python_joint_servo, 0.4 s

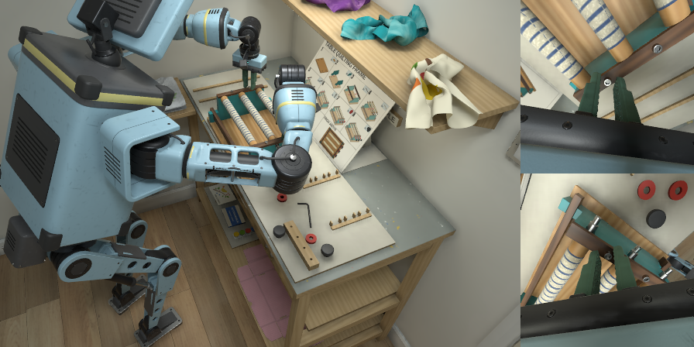R joints 109 51 -69 101 -94 104 110, 520 -287 149, -1 0 -100, -88 -48 1, 18. L joints 126 -2 -94 49 -83 90 -109, 621 -7 150, 1 0 -100, -34 94 0, 19. Torso joints 368. Base. Camera -256 -940 992, 50 49 -71, 72 -69 3
right.servo_j([1.909, 0.886, -1.209, 1.767, -1.639, 1.813, 1.922])
right.gripper.move(0.018)
left.servo_j([2.196, -0.032, -1.647, 0.856, -1.447, 1.574, -1.909])
left.gripper.move(0.019)
torso.move(0.368)
base.move(0.000, 0.000, 0.000)

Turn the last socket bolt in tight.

right.servo_j([1.924, 0.893, -1.230, 1.771, -1.632, 1.795, 1.043])
left.servo_j([2.201, -0.034, -1.663, 0.851, -1.428, 1.567, -1.032])
